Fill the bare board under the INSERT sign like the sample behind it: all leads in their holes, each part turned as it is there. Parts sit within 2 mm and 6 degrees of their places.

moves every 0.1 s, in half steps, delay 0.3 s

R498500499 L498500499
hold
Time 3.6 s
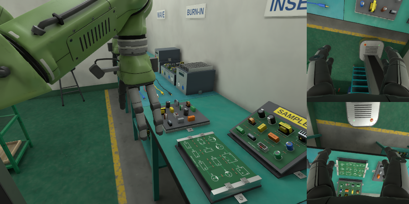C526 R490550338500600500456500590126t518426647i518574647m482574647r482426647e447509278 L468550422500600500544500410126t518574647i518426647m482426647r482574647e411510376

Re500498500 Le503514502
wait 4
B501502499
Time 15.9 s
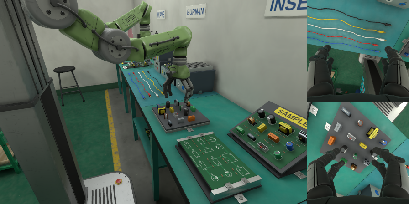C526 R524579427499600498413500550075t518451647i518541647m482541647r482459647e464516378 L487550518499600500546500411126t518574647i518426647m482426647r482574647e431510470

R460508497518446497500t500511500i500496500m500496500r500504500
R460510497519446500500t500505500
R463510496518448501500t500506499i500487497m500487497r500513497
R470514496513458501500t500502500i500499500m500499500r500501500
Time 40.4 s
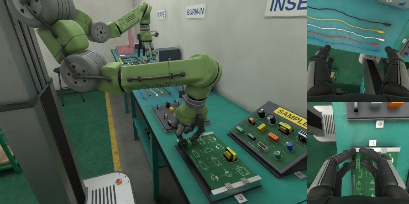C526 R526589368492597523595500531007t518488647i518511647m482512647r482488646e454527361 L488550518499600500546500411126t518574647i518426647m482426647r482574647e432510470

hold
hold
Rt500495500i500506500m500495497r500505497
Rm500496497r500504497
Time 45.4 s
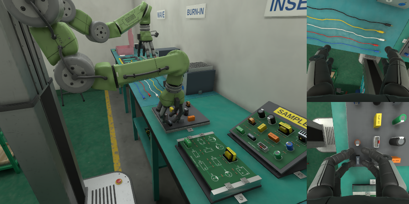C526 R515593402492597523595500530015t518484647i518516647m482516647r482484647e447529362 L488550518499600500546500411126t518574647i518426647m482426647r482574647e432510470

R498500499
hold
hold
Rm500501500
Rt500505500i500495500m500495500r500505500
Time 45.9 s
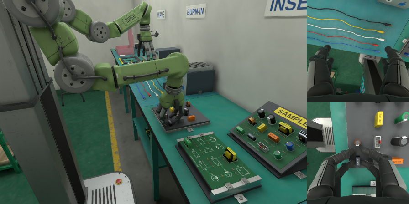C526 R515594402493597523595500530015t518484647i518516647m482515647r482484647e447529362 L488550518499600500546500411126t518574647i518426647m482426647r482574647e432510470

hold
Rr500505500
Rt500505498i500493497m500493497r500507497
Rt500501500i500499500m500498500r500503500
hold
Rm500498500r500503500
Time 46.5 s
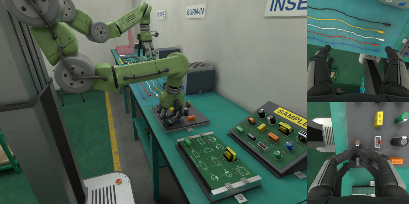C526 R515594402493597523595500530006t518489647i518511647m482512647r482488647e447529362 L488550518499600500546500411126t518574647i518426647m482426647r482574647e432510470

Rm500497499
Rm500496499r500504499
Rm500496498r500504498
Rm500495498
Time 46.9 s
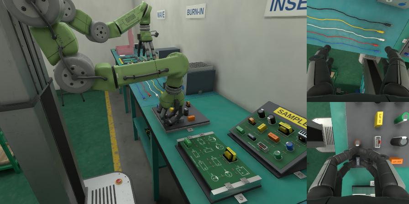C526 R515594402493597523595500530004t518490647i518510647m482512647r482488647e447529362 L488550518499600500546500411126t518574647i518426647m482426647r482574647e432510470

R498496499r500505498
R498492499
R498478499m500495498
R498458499m500494498
R500448496500496500500r500506498
R502450492500488500500
R506464483500472500500
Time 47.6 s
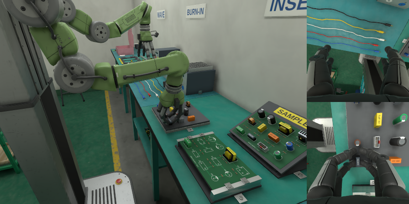C526 R515591402493597523595500530004t518490647i518510647m482512647r482488647e446529362 L488550518499600500546500411126t518574647i518426647m482426647r482574647e432510470

R510480471500452500500m500493498r500507498
R513492463499438502500m500493497
R514496462499430502500r500507497
R515496460500428500500
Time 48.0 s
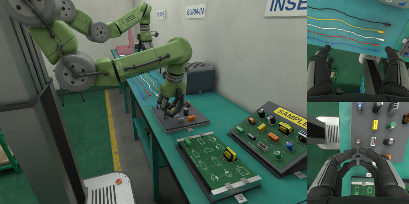C526 R516582400490597522590500544004t518490647i518510647m482512647r482488647e450527363 L487550518500600500546500411126t518574647i518426647m482426647r482574647e432510470

R514498457500426500500m500492497r500508497
R513498459500426500500
R512496461500426500500r500508497
R513496459500426500500
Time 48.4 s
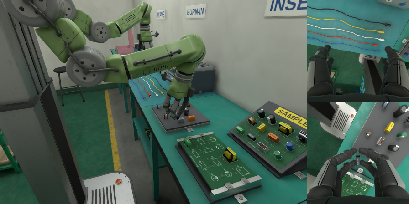C526 R519581391480597514556500583004t518490647i518510647m482512647r482489647e457524365 L488550518499600500546500411126t518574647i518426647m482426647r482574647e432510470

R513496459500426500500m500491497
R513498459498426499500r500509497
R513498459498428499500
R510498460500428500500m500491496r500509496
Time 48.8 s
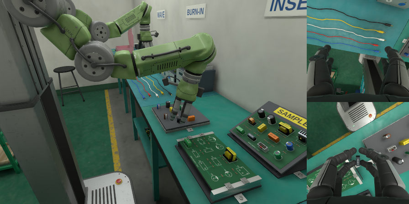C526 R522580382475597502505500600004t518490647i518510647m482512647r482489647e462521365 L488550518500600500546500411126t518574647i518426647m482426647r482574647e432510470

R510496460500426500500m500490496
R510496460501426498500r500510496
R511496458499428497500
R513496459498428499500
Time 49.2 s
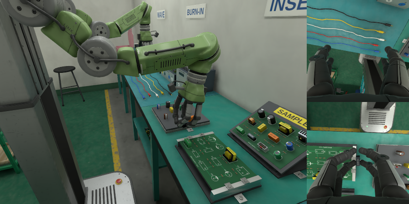C526 R525580374477597490458500591004t518490647i518510647m482511647r482489647e463519365 L488550518499600500546500411126t518574647i518426647m482426647r482574647e432510470

R513498459500426500500m500490496
R510498460500428500500
R511496458498428499500m500489496r500511496
R509498459498428499500
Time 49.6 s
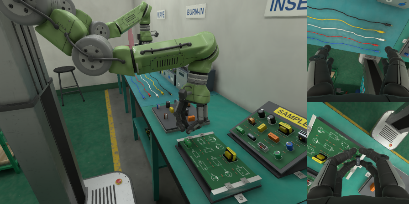C526 R528579365487597480417500556004t518490647i518510647m482511647r482489647e460518364 L487550518499600500546500411126t518574647i518426647m482426647r482574647e432510470

R509500459500430500500
R507508465500440500500m500489495
R506520475501458498500
R502532485501476498500r500512495
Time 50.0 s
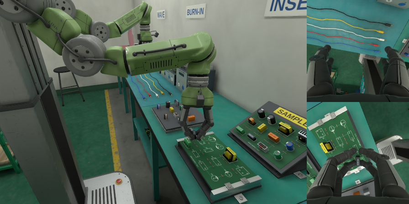C526 R531579356499597476400500504004t518490647i518510647m482511647r482489647e455518363 L488550518499600500546500411126t518574647i518426647m482426647r482574647e432510470

R501538494498490499500m500488495
R498532499
R497520501
R498508499
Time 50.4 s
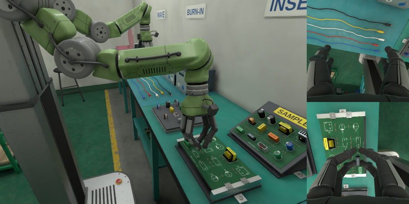C526 R533584350507597477404500471004t518490647i518510647m482511647r482489647e452519362 L487550518500600500546500411126t518574647i518426647m482426647r482574647e432510470

R498502499r500513495
hold
hold
hold
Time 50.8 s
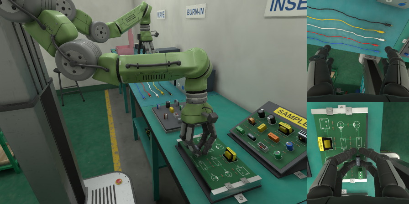C526 R533588350507597477404500470004t518490647i518510647m482511647r482489647e452520362 L488550518499600500546500411126t518574647i518426647m482426647r482574647e432510470

Rm500487495
Rr500513494
Rr500514494
Rm500487494
hold
Rm500486494
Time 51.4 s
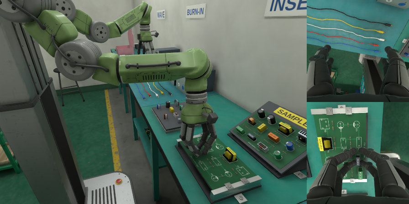C526 R533588350507597477404500471004t518490647i518510647m482511647r482489647e452520362 L488550518499600500546500411126t518574647i518426647m482426647r482574647e432510470

R498498499 L498498499
Rr500514494
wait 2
R498500499m500486494r500515494
R500502500
R500504500
R498506499m500485494
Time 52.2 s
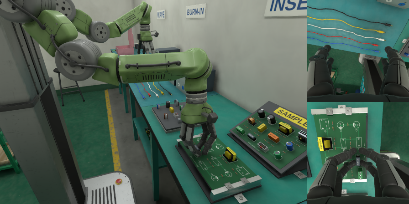C526 R533588350507597477404500471004t518490647i518510647m482511647r482489647e452520362 L488550518499600500546500411126t518574647i518426647m482426647r482574647e432510470

R498506499r500515493
R498506499
R498506499m500485493
R498506499
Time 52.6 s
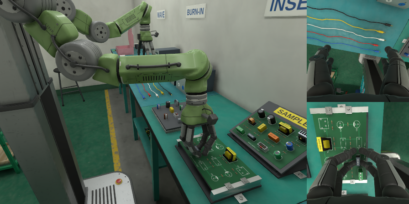C526 R533590350507597477404500471004t518490647i518510647m482511647r482489647e452520362 L488550518499600500546500411126t518574647i518426647m482426647r482574647e432510470

R497504501r500515493
Rm500484493
R498500499r500516493
hold
